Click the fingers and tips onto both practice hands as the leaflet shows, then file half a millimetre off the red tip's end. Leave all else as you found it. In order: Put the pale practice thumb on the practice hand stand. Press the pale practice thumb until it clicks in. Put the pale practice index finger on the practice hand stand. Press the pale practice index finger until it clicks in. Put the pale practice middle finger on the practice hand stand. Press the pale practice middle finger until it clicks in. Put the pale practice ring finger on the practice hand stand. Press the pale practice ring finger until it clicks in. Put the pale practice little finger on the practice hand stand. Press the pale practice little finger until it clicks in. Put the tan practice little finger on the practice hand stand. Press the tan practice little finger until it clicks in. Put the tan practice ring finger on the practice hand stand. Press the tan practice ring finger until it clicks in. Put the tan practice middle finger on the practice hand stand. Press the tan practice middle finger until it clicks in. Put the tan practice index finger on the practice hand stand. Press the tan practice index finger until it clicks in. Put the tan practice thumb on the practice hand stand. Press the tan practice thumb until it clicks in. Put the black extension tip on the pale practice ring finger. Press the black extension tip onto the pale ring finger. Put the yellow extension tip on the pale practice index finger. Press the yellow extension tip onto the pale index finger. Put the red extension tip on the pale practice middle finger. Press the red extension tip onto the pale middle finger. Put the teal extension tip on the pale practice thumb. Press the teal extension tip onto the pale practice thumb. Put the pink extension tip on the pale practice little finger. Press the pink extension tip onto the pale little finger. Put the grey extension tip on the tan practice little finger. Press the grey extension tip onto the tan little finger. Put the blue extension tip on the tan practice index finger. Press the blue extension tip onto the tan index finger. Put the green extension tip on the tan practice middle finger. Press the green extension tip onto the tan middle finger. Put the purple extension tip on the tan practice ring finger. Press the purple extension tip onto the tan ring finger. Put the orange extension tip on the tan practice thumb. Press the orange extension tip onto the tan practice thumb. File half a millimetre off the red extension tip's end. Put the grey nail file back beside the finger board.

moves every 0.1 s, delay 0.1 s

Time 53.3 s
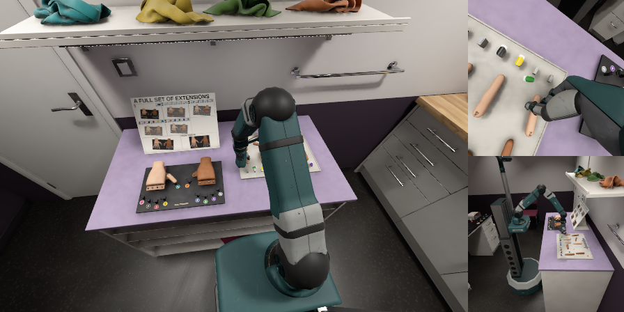C552 R509693396509580560487560421000t545537622i521549622m506540564e518565333 E491552

R493472492500499500500
R487465485
R476465475500499500500
R467471465
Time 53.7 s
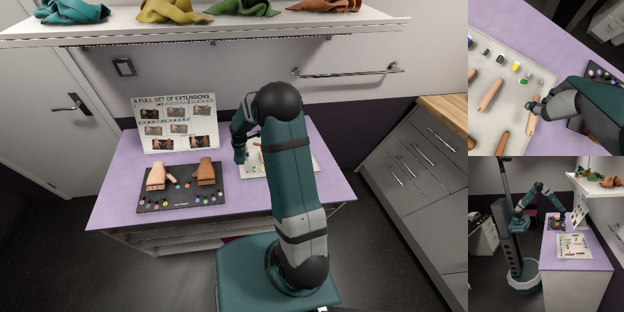C552 R505680391509579560488561421000t545537622i521549622m506540564e517555323 E491552

R456482460
R449493459500499500500
R443499462
R439500465
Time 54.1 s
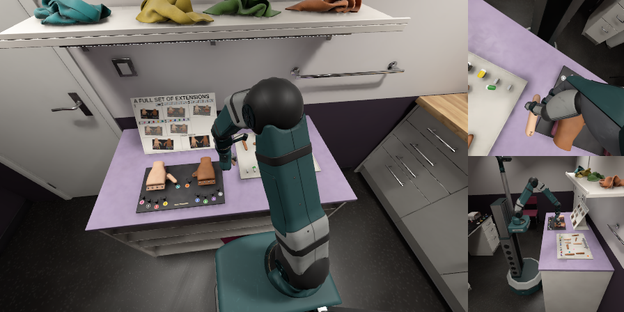C552 R485673374508579560489561421000t545537622i521549622m506540564e509550312 E491552

R436501467
R436501468
R435501468
R434501469501500501500
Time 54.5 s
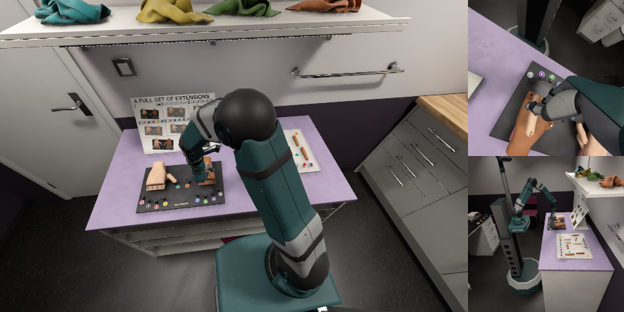C552 R461673362508580560489560421000t545537622i521549622m506540564e500552308 E491552

R434501469501502501500
R435502469
R439506471500502501500
R445511474
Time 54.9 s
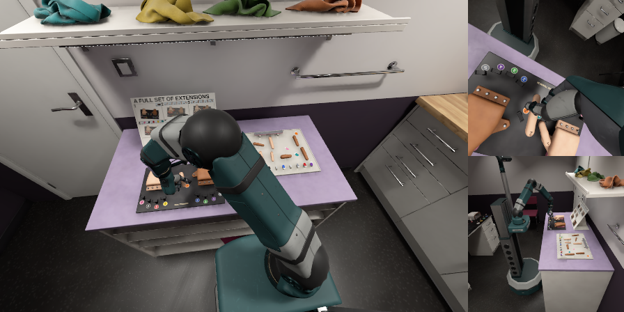C552 R433673348509580560487561422000t545537622i521549622m506540564e486558302 E491552

R458517479
R471521485500499501500
R484518492500498501500
R493513497
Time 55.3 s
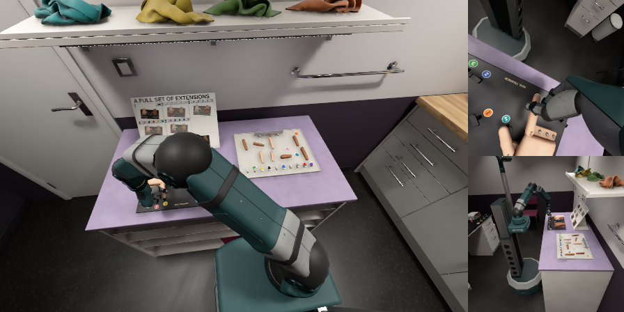C552 R415680339509580560486561422000t545537622i521549622m506540564e475567300 E491552

R498507499
hold
hold
hold
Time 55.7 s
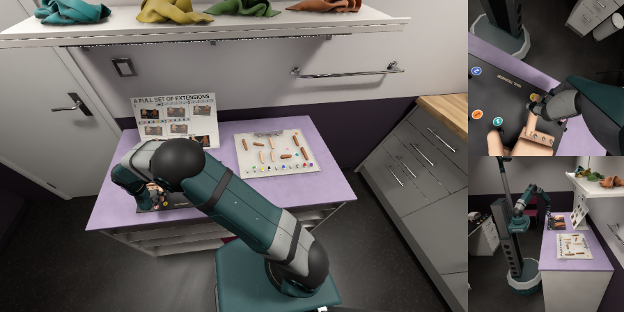C552 R413683338508579560487561422000t545537622i521549622m506540564e472570300 E491552

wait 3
R499500503500501500500
R498501506500502501500
R497503508501502501500
R497504509501502501500
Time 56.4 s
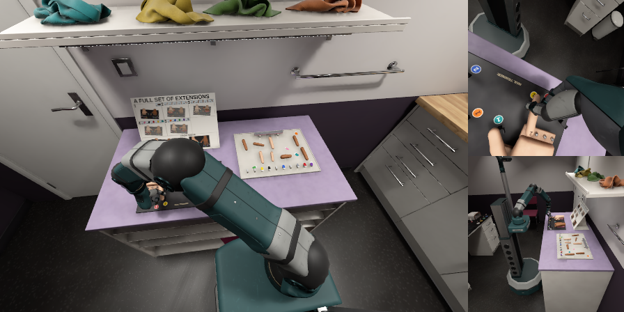C552 R412684341508579560484561422000t545537622i521549622m506540564e472571301 E491552

R497504507500502501500
R498503504
R500502500
R501501498
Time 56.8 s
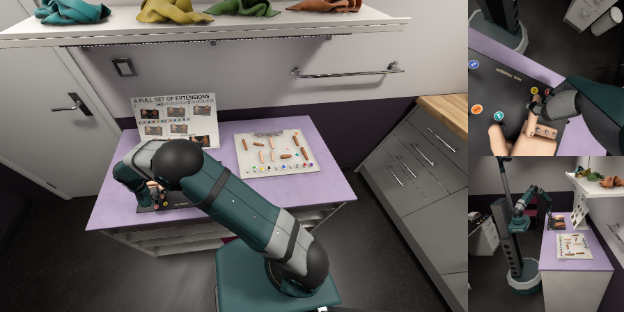C552 R411685342509579560482561423000t545537622i521549622m506540564e471573302 E491552

R501501498
hold
R500501501
R500501503
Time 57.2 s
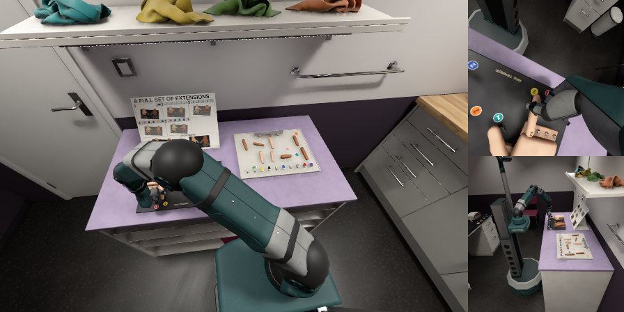C552 R412686342509579560483561423000t545537622i521549622m506540564e471573302 E491552

hold
hold
R500501500
R500502499
hold
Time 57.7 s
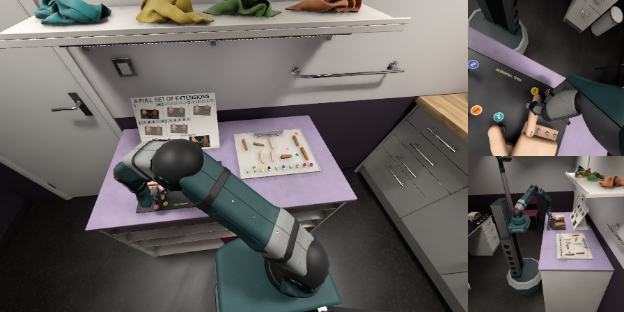C552 R412686342509579560482561423000t545537622i521549622m506540564e471573302 E491552

R500501499
hold
R500501501
hold
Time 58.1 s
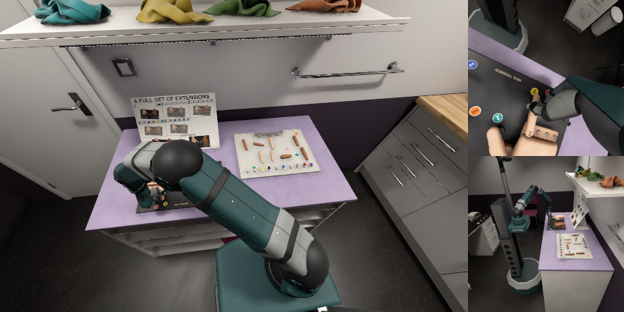C552 R412687342509579560482561423000t544537622i521549622m506540564e471573302 E491552

hold
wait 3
Rt501500501i500497498
Rt501501501i500496498
hold
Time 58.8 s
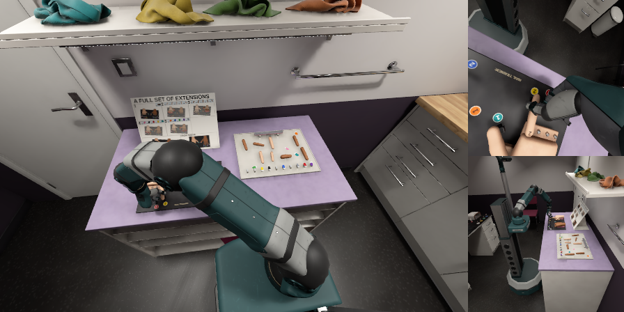C552 R412687342509579560483561423000t546536622i521548622m506540564e471573302 E491552

Rt500502500i499497499
Rt500501499
Rt500498500
Rt500498500
hold
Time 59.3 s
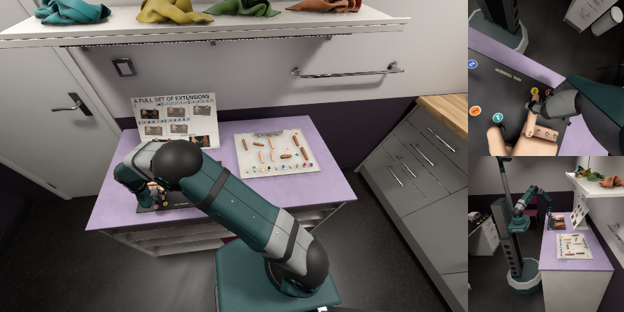C552 R412687342509579560483561423000t547536622i520546621m506540564e471573302 E491552

Rt500502499i501502501
Rt500503499i501503501
Rt500504499
Rt500505499i501502501
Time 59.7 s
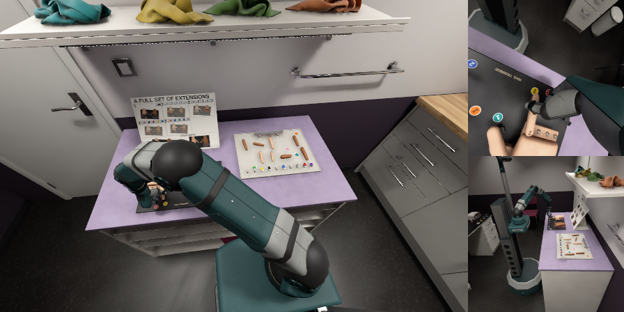C552 R412687342509579560482561423000t548536622i521548621m506540564e471573302 E491552

Rt504505497
Rt500504498i499500500
R501501500t501502499i499499499
Rt501499500i499498499
R500500500t502496501i499497499
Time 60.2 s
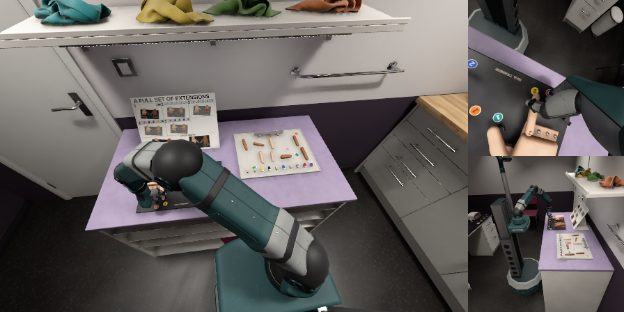C552 R412687342509579560483561423000t549540620i520548621m506540564e471573302 E491552

R499497500t502495501
R499493500t502497501i500499500
R499486500t501500500i501501501
R500485500i501502501
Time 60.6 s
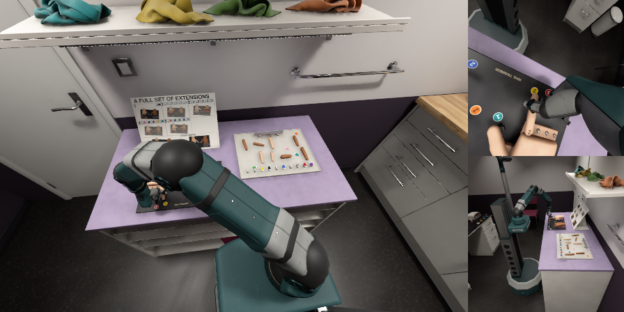C552 R411686342509579560483561423000t552535621i520545621m506540564e471573302 E491552

R500491500500500500500t500502499
R500498500
hold
R500499500
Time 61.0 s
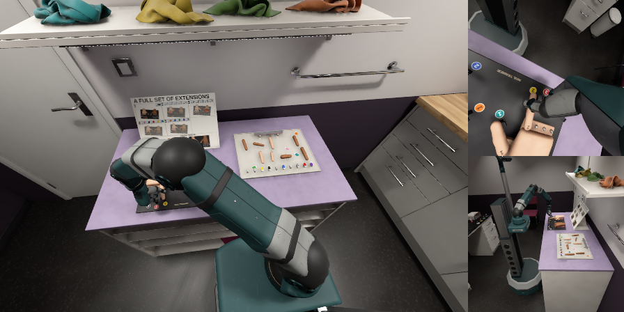C552 R411682342509579560483561423000t552537620i521547622m506540564e472571301 E491552

R500495500
R500492500
R500491500
R500493500
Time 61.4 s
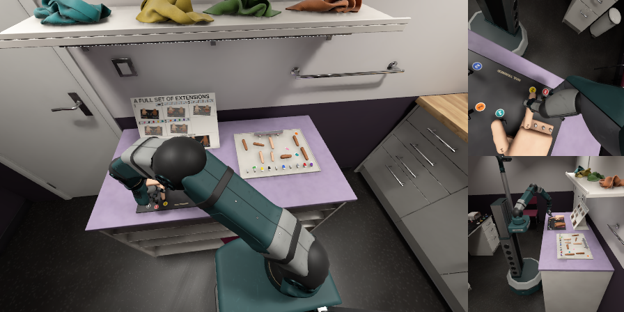C552 R411680342509579560482561423000t552537620i521547622m506540564e473570301 E491552

R500496500
hold
hold
R497502502500493499500
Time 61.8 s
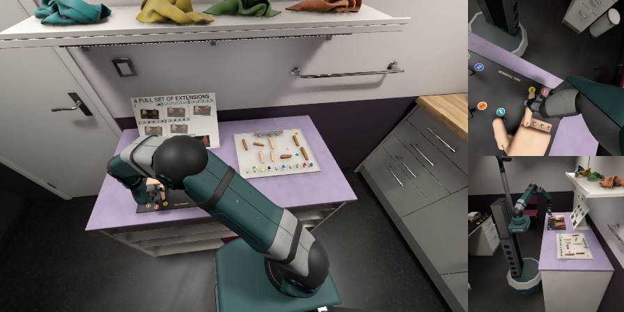C552 R411678342509579560483561423000t552537620i521547622m506540564e474569301 E491552

R494505506500485499500
R490509510500477498500
R489512513499472498500
R491515511499477498500
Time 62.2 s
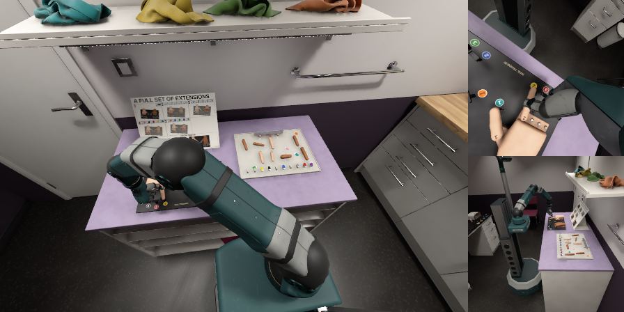C552 R408680345498579561500561421000t552537620i521547622m506540564e472572302 E491552

R495516507500485499500
R497514503500493500500
R499512501
R500513501t496502501
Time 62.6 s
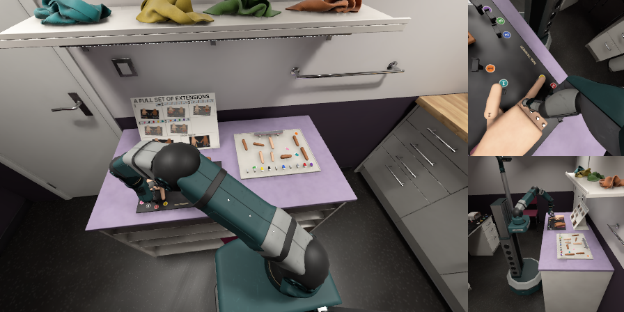C552 R405685348485580558520560423000t554536620i521547622m506540564e469578305 E491552

R501514503t496505501
R501513504t497511499
R501512505500499500500t498516497
Rt496521495
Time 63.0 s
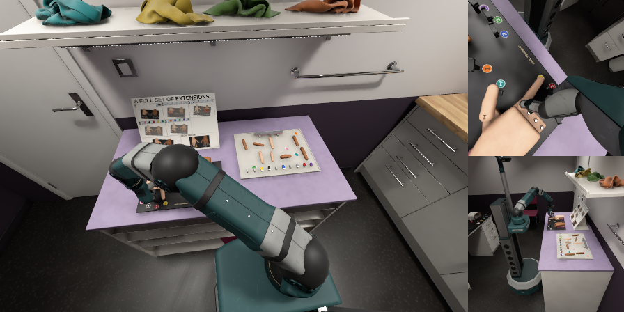C552 R404687347485580558520560423000t557532620i521547622m506540564e468579305 E491552

Rt495524493
Rt494527492
Rt493528490
Rt492529489
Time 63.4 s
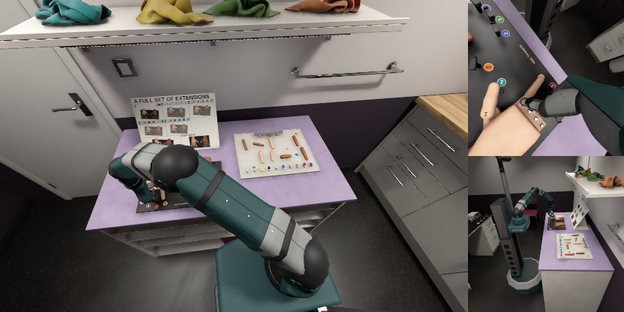C552 R403686348485580558521560423000t557536619i521547622m506540564e468579305 E491552

Rt492529488
R503513502t492529488
R503509501t492528488
R503504501
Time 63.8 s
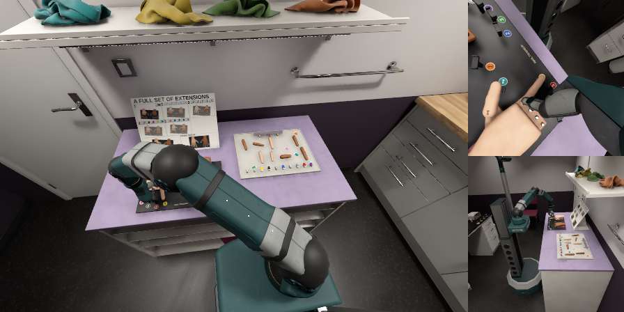C552 R403686348484580558522560423000t557538618i521547622m506540564e468579305 E491552

R503494500t493526489
R503485499t494522491
R501483498t499505499
R500485500t501484509
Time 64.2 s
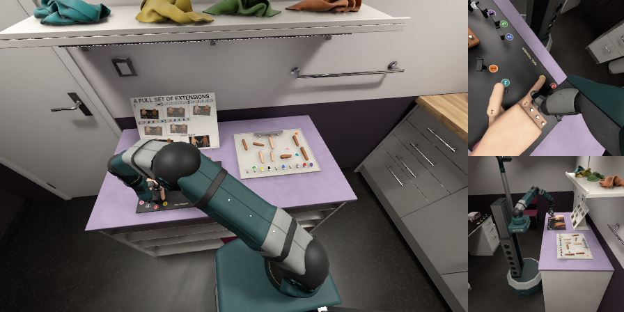C552 R405682348485580558522560423000t550561609i521547622m506540564e470576304 E491552

Rt502479510
R500498501t501482507
R500500500
hold
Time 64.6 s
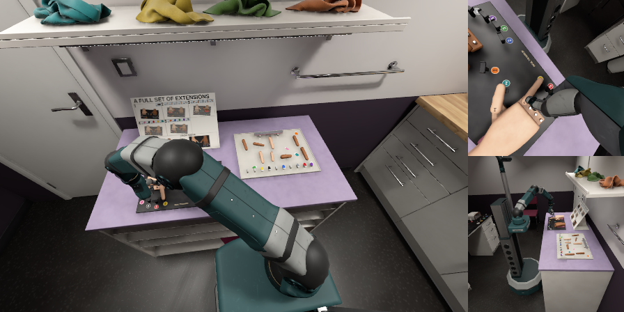C552 R405679348485580558521560423000t552542619i521547622m506540564e471574303 E491552

Rt496502501
R500500500t504503498
hold
hold
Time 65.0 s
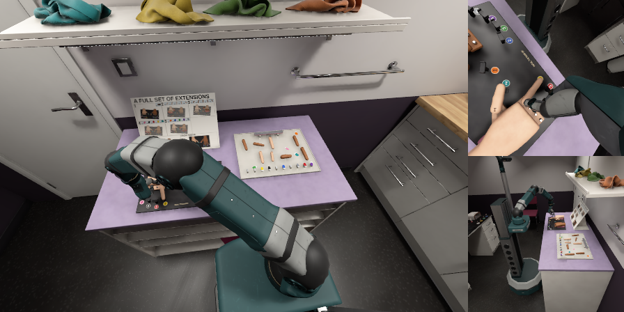C552 R405679348485580558521560423000t551540620i521547622m506540564e471574303 E491552

hold
hold
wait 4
R503497501500501500500
R508494504
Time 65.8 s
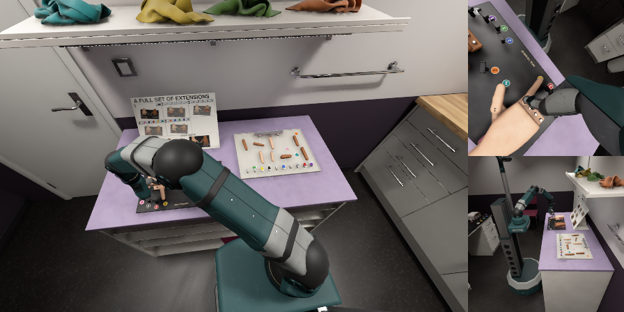C552 R405679348485580558521560423000t556541618i521547622m506540564e471574303 E491552

R522493511500502500500
R537493518500503500500
R551496524500503500500
R560498528500504500500
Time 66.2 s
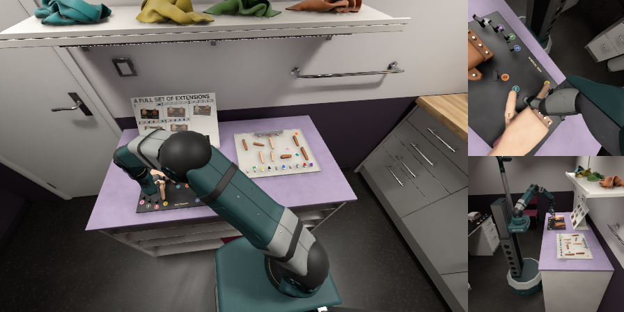C552 R414676352486580559519560422000t556541618i521547622m506540564e476569305 E491552

R563500530500505500500
R564500530500505500500
R564500530500506500500
R564499530499506499500
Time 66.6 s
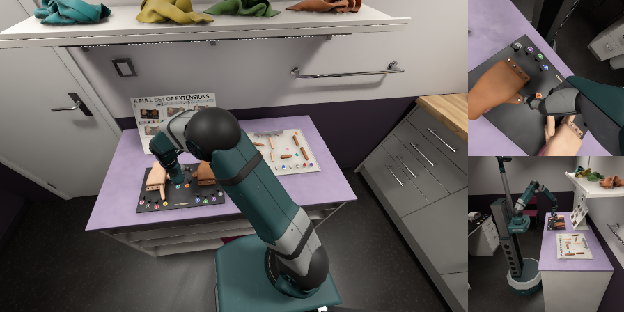C552 R440676365489580560514561422000t556541618i521547622m506540564e489560310 E491552

R564500531499507499500
R563500531500507500500
R563500531500508500500
R563500533500508500500
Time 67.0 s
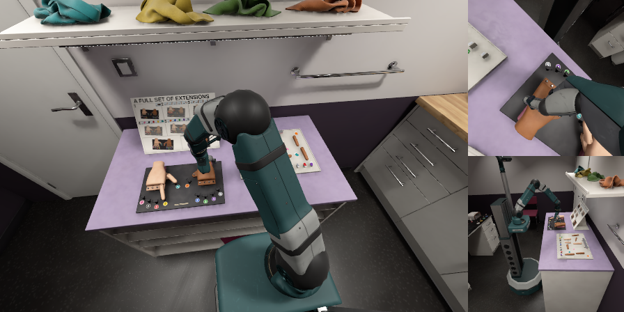C552 R472675379496580560505560420000t556541618i521547622m506540564e506555318 E491552

R562500535500508500500
R561500537500508500500
R560500539500507500500
R559500540500506500500
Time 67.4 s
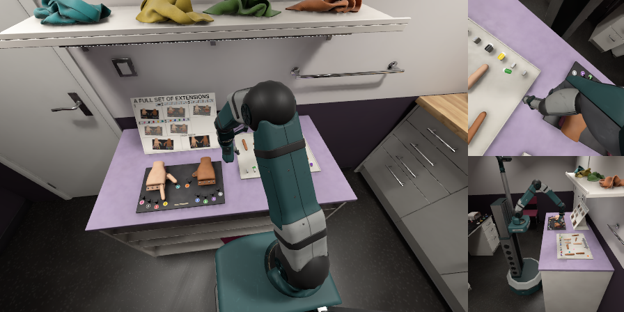C552 R495676392502580560497560420000t556541618i521547622m506540564e515556323 E491552

R559500541500506500500
R559500540500506500500
R557502539500505500500
R553504537501504500500
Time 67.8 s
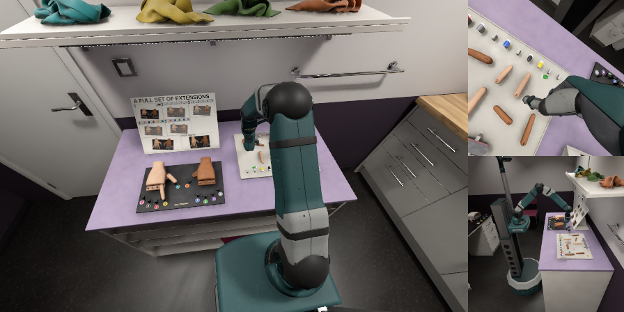C552 R521675409507580559490560420000t556541618i521547622m506540564e526562332 E491552

R544509530501504500500
R534514523501503500500
R524518517500503500500
R517519513
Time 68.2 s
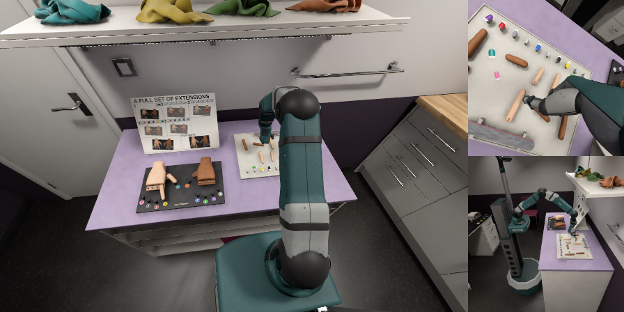C552 R540679422510580559486560421000t556541618i521547622m506540564e535572340 E491552

R511516508501501500500
R507510505501501500500
R503504502
R501502501
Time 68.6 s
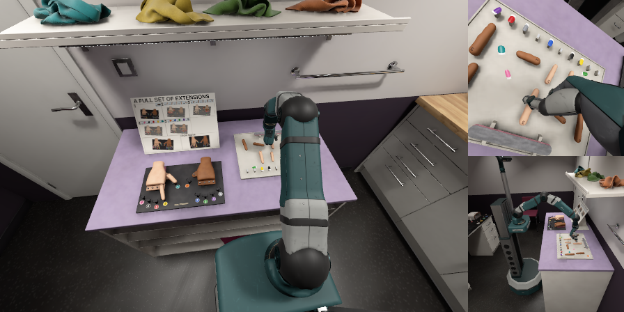C552 R546686426512580559484560421000t556541618i521547622m506540564e538578344 E491552

hold
hold
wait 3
R500505499
R500510499
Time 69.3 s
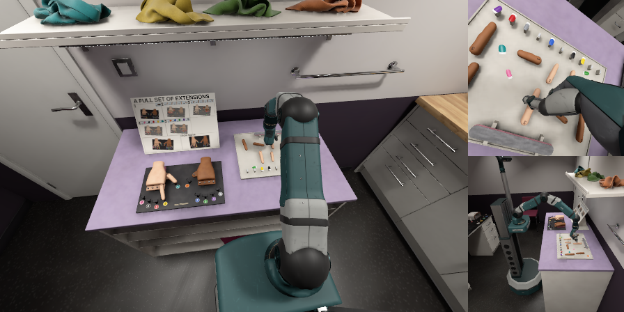C552 R546686426512580559484560422000t556541618i521547622m506540564e538579345 E491552

R500515499
R500516500
R500513500
R500508500
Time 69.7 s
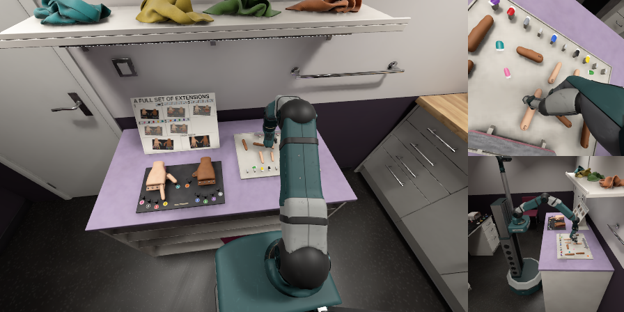C552 R546693426512580559484560422000t556541618i521547622m506540564e538582347 E491552

hold
hold
hold
R500501500t494500502
hold
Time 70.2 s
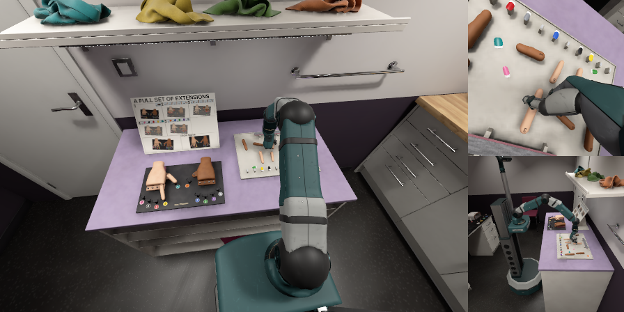C552 R546694426512580559484560422000t556541618i521547622m506540564e538583347 E491552

R500500500t494500502
Rt494499502
Rt494496502
Rt494497502i500501500
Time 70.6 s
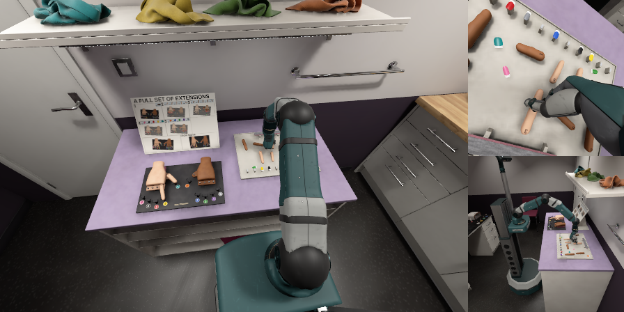C552 R546694426512580559484560422000t549540621i521547622m506540564e538583347 E491552

Rt494498502
Rt494501501i500501500
Rt494504500
Rt494506499i500499499
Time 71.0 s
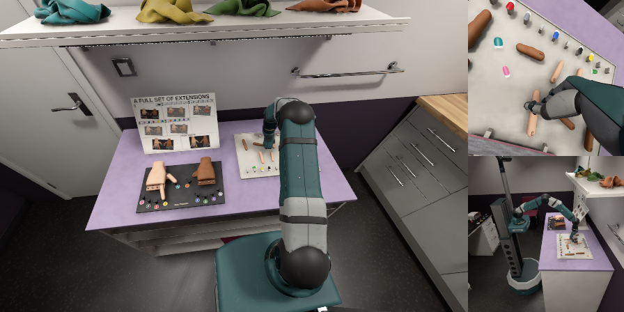C552 R546694426512580559484560422000t547536622i520549622m506540564e538583347 E491552

hold
hold
R500497500
R500494500
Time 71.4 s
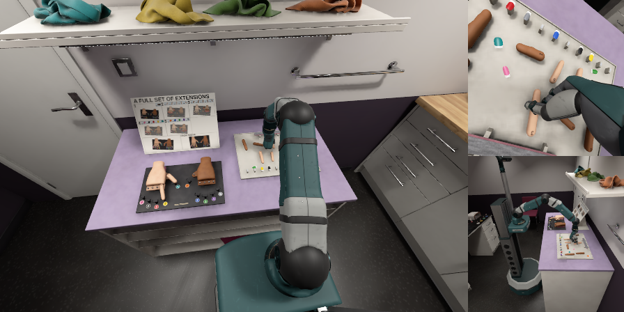C552 R546694426512580559484560422000t546537621i520549621m506540564e538583347 E491552

R499487499
R497480497
R491470492
R483463485
